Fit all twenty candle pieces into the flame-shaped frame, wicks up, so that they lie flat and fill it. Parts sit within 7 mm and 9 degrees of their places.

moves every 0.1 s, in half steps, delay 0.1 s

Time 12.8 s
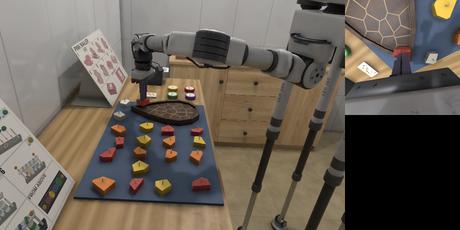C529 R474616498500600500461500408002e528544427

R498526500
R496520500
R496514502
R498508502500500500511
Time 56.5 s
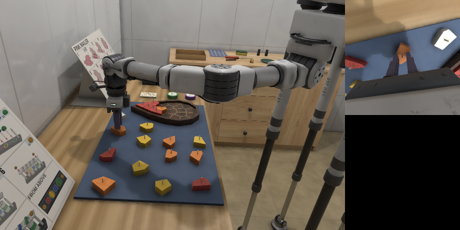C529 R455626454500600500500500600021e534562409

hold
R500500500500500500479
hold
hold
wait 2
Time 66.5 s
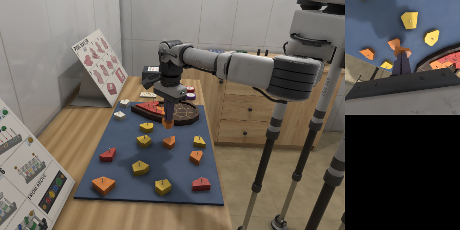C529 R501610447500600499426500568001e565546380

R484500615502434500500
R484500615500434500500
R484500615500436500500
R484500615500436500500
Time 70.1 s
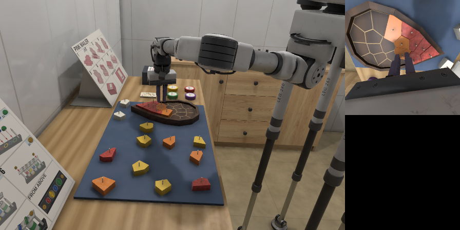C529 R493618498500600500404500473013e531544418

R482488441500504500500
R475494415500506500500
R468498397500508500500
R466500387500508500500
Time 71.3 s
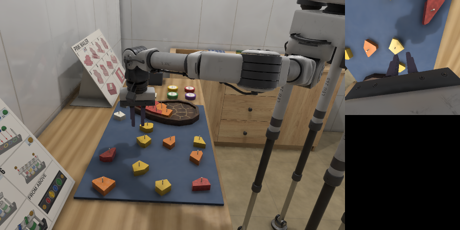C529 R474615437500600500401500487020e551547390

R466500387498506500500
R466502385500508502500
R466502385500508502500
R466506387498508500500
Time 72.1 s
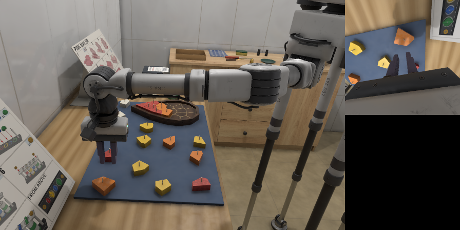C529 R461617389501600500400501498020e551554388

R491522474500502502500
R496514490
R498506496
R498502502
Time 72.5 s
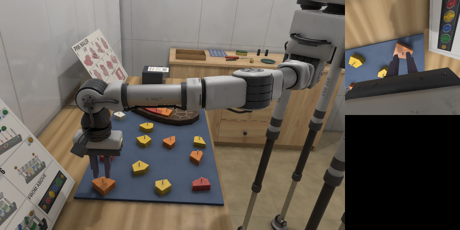C529 R459621382500600500400500499020e549558390

R500502502
hold
hold
R500512500
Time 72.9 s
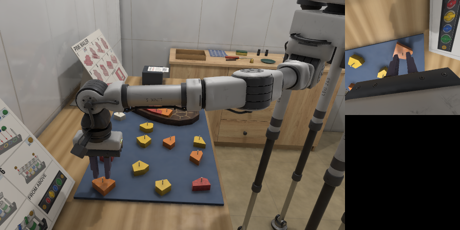C529 R458622382500600500400500499020e549558390

R500522500
R500522500
R500514500
R500508502
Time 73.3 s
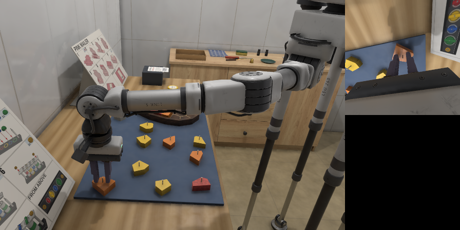C529 R458625382500600500400500499020e548560390

hold
hold
R500500500500500500480
hold
hold
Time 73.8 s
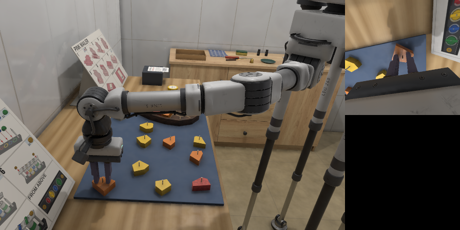C529 R458626383500600500400500499020e548560390

hold
hold
hold
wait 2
R500484500
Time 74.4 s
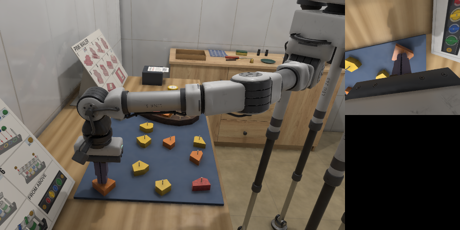C529 R458626383500600500400500499001e548560390

R502466500
R504448506500502500500
R509438516500506500500
R517444537500514500500
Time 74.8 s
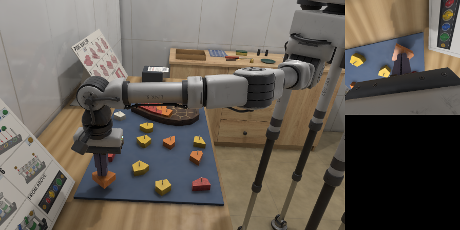C529 R459618384500600500400500500001e549557390

R528458557500520500500
R541476581500528500500
R552490598500534500500
R554496608500538498500
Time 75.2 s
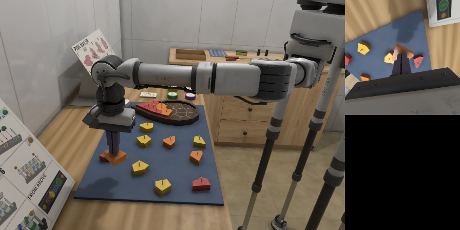C529 R466610398499600500402499518001e555550386

R556498610502540498500
R556500610502540498500
R556500608502538500500
R554500608502538500500
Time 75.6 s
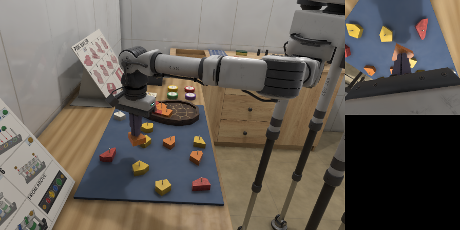C529 R478610421500600499411500545001e560547383

R554500608502538500500
R554500610500538500500
R556500608500538498500
R556500608502540498500
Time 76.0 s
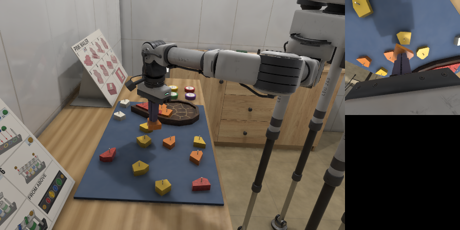C529 R490610444499600499427500568001e559545384

R554500608502538500500
R554500608500538500500
R554500604500538498500
R545504588502532498500
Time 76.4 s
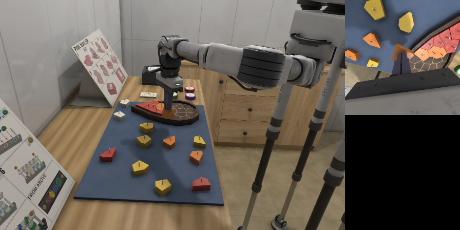C529 R502610467500600499450500586001e551545390

R535510567502524500500
R522516543500516500500
R513522526500508500500
R504520512
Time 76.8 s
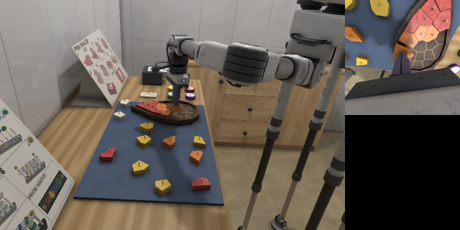C529 R508613480500600499465500594001e544545397

R502514502
R500508498
hold
R498502500
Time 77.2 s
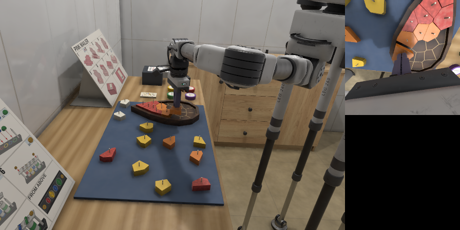C529 R509616481500600500465500594001e543547398

hold
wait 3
R500502500
R498508502
R498518502
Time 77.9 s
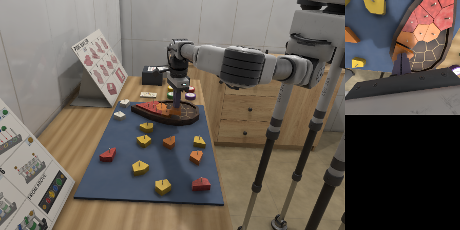C529 R509616481500600500465500594001e543547398

R498524500
R498524498
R498520498
R498514498
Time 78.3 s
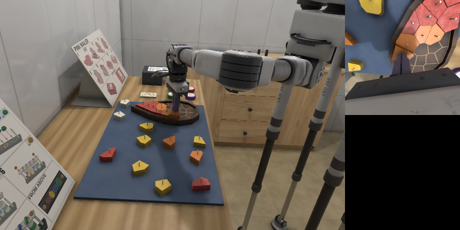C529 R508621481500600500465500594001e542549398

R498508498500500500512
hold
hold
hold
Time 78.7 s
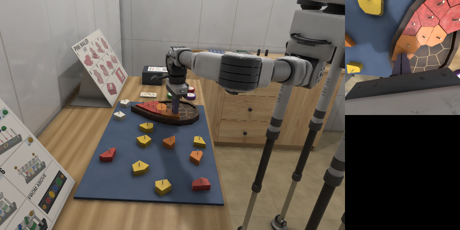C529 R508623481500600500465500594001e542550398

hold
hold
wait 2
R500486500
R500472500
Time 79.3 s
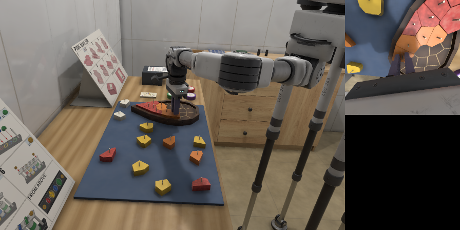C529 R508623481500600500465500594013e542550398

R502468492
R503472482500500500507
R509480462
R512486440
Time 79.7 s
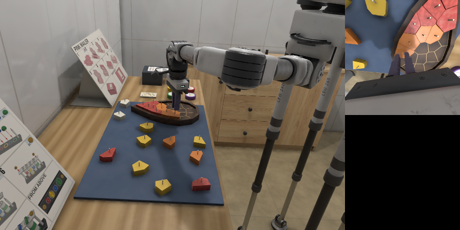C529 R508617479500600500465500594013e544547397

R517494411
R520498393
R524500385
R524500383
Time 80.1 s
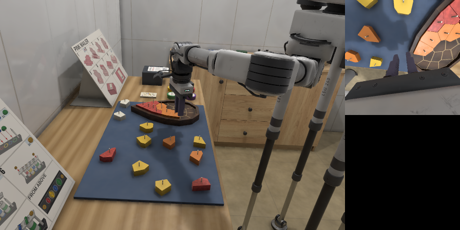C529 R511615461500600500465500594020e558547384

R524500383
R522500383
R522500383500498500500
R522500383
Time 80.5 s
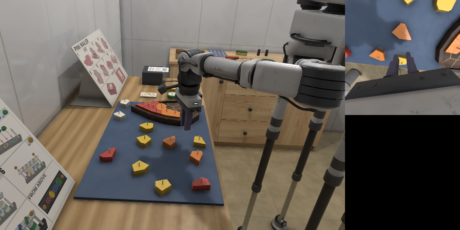C529 R517615436500600500465500594020e580547372

R524500385
R524502385
R522506383
R522510387
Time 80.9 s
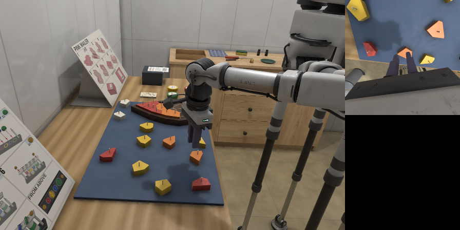C529 R522615411500600501464499593020e601549367

R518518403
R515522425
R508522454
R505520474
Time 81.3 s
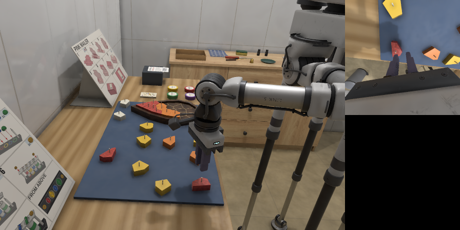C529 R526618390500600501464499593020e613552366

R502514490
R500508498
hold
hold
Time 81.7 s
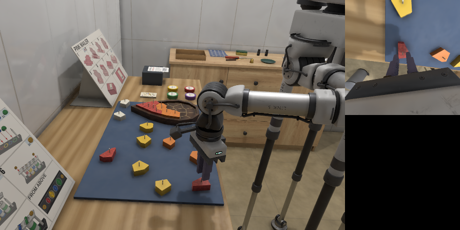C529 R527622386500600500464500593020e614554365

hold
hold
R500512500
R500524500
R500524500
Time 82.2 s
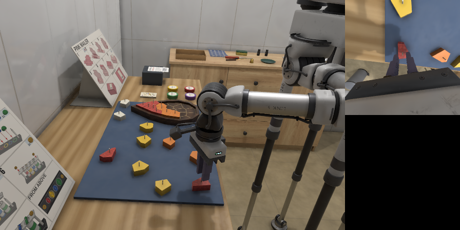C529 R527623386500600500464500593020e614554365

R500516500
hold
R500502500
R500500500500500502480
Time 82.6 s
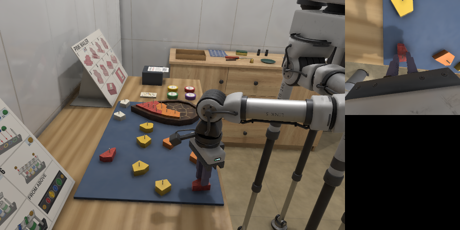C529 R527626386500600500464500593020e614556365

hold
hold
hold
hold
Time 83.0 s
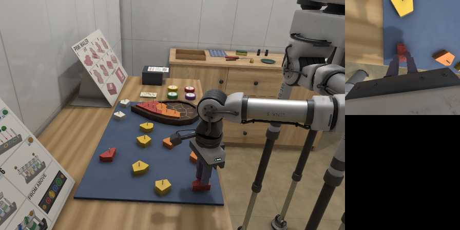C529 R527626386500600500464500593020e614556365

hold
hold
hold
R500484500
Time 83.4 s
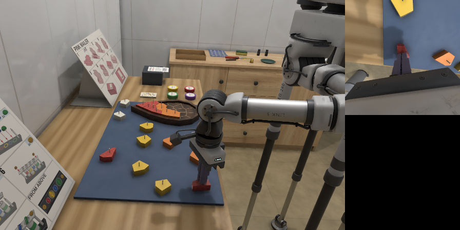C529 R527626386500600500464500593001e614556365

R498468500500498500500
R498450506500492500500
R497438518500484498500
R490444540500470498500
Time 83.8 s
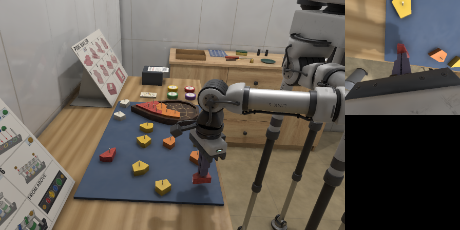C529 R526618387500600500460500592001e614553366

R482458563500452500500
R477474589500428500500
R472484609500412498500
R470492617500406498500
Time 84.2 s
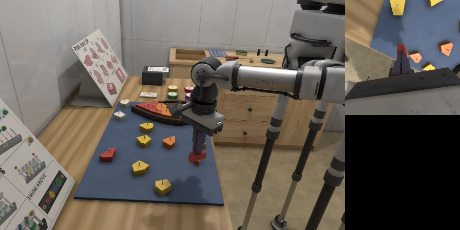C529 R522610403500600500426500567001e607545367

R468498619502404500500
R470500619502402500500
R470500619500402498500
R470500619500402498500
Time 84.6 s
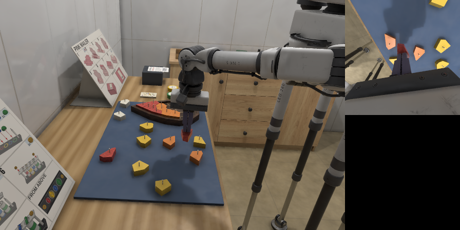C529 R515610429500600500400500502001e588538372

R468500619500402500500e398500546
R468500617500404500500e400518546
R468500617500404500500e400526554
R470500619500402500500e406510566
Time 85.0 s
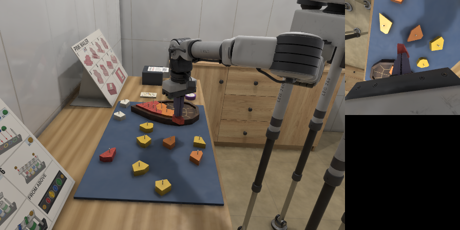C529 R509610455501600499423500436001e565536383

R470500619500402500500
R468498619500402500500e417498585
R468500617500404500500e421514587
R468502617500404500500e430508595
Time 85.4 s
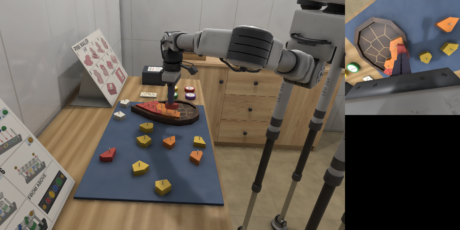C529 R502609481501600500484500401001e546536399

R470502615500406500500e440494602
R476504599500420502500e455492590
R481510575500438502500e469498569
R488516546500458500500
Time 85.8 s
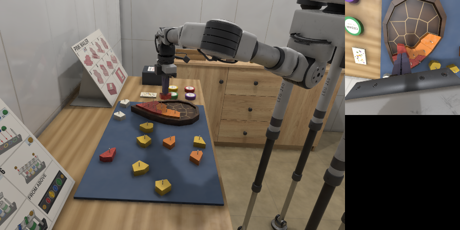C529 R496610504500600500546500411001e533536420

R493520526500476500500
R496520510
R500516502
R500508500
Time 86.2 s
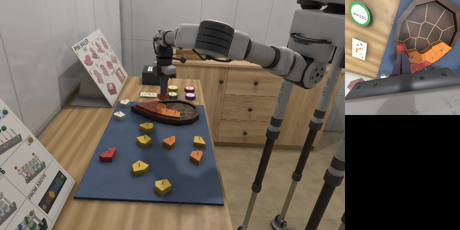C529 R495614509500600500559500419001e529538427

R500504500
hold
hold
hold
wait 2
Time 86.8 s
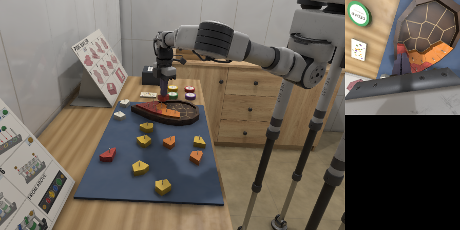C529 R495615509500600500559500419001e529539427

R500502500500498500500
R500506502
R500512502
R500516500
R500514498
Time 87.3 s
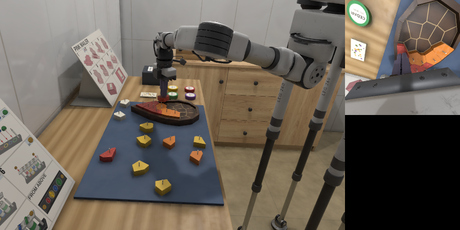C529 R495617509500600500559500419001e529539427

R500508498
R498512500
R496518500
R496516502
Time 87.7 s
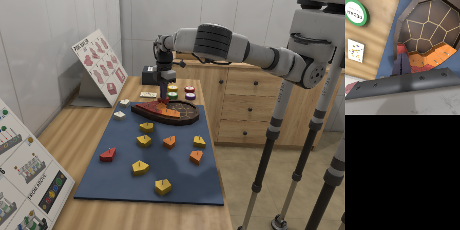C529 R495619509500600500559500420001e528540427

R496512502500500500512
hold
hold
hold
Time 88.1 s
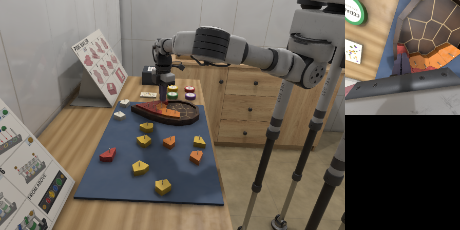C529 R494622509500600500559500420001e528542428

hold
hold
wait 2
R500486500
R500472498
